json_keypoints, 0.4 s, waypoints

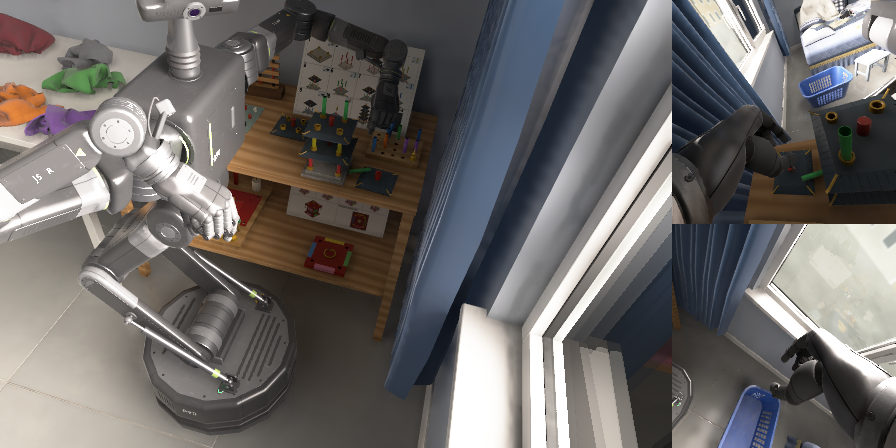R 207 -335 1161, 1 0 -100, 100 8 1, 23, tips 15 20 125, 15 73 125, 7 44 74, -10 40 66, -22 39 59. L 360 401 941, -20 -20 -96, -27 95 -14, 10, tips 15 -29 124, 15 -64 125, 6 -44 74, -10 -40 66, -21 -39 60. Base. Camera 500 -852 1757, -12 70 -70, 97 24 8
{"right": {"points": [206.2, -334.7, 1280.7, 185.4, -337.1, 1160.6, 228.5, -333.5, 1160.9], "thumb": [14.7, 20.1, 124.8], "index": [15.2, 73.3, 125.5], "middle": [6.6, 43.6, 74.0], "ring": [-10.2, 40.1, 65.7], "little": [-21.6, 39.2, 59.3]}, "left": {"points": [383.9, 425.1, 1055.8, 356.3, 415.7, 938.5, 364.4, 387.3, 942.7], "thumb": [14.9, -29.3, 124.3], "index": [15.3, -64.3, 125.5], "middle": [6.1, -43.9, 74.2], "ring": [-10.0, -39.9, 65.9], "little": [-21.2, -38.8, 59.7]}, "base": [0.0, 0.0, 0.000]}

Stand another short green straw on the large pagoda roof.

{"right": {"points": [205.9, -335.0, 1280.8, 185.0, -337.1, 1160.7, 228.2, -333.5, 1160.9], "thumb": [14.6, 20.2, 124.8], "index": [15.1, 73.7, 125.4], "middle": [6.6, 43.6, 74.1], "ring": [-10.3, 40.0, 65.7], "little": [-21.3, 39.2, 59.3]}, "left": {"points": [396.6, 439.3, 919.2, 357.3, 420.2, 806.5, 363.2, 392.2, 813.0], "thumb": [14.9, -30.3, 124.3], "index": [15.4, -64.5, 125.5], "middle": [6.0, -44.0, 73.9], "ring": [-10.1, -40.6, 65.6], "little": [-21.2, -39.2, 59.4]}, "base": [0.2, -0.1, 0.000]}
